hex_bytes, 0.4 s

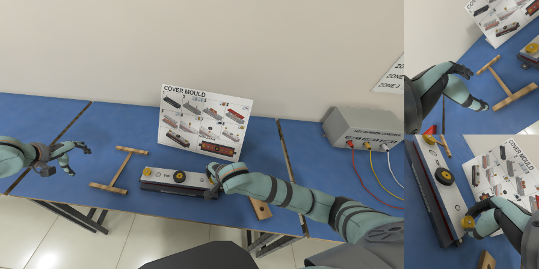R 48 575 296, 0 100 0, -34 0 94, 22, tips 5 22 103, 21 55 105, 7 58 105. L -394 477 306, 6 100 3, -12 4 -99, 70, tips 13 2 104, 20 -81 105, 5 -81 106. Base. Head -16 45. Camera 648, 1 74 67, 100 -2 0

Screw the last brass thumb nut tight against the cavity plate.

800800800800800800E5071667C8AA8258AA8408208D78598037FE7FF80080080022D800800800800800800800800800800800800800800
